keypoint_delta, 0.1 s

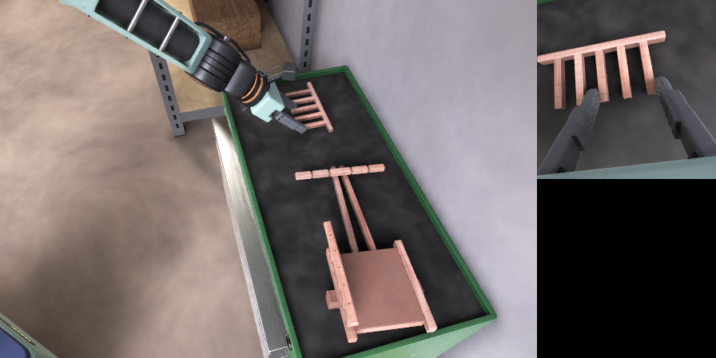R 57 574 577, 66 73 17, 25 0 -97, 58. Camera 584, 0 81 59, 100 1 0

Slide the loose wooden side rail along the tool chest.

R492496494501501494498501510
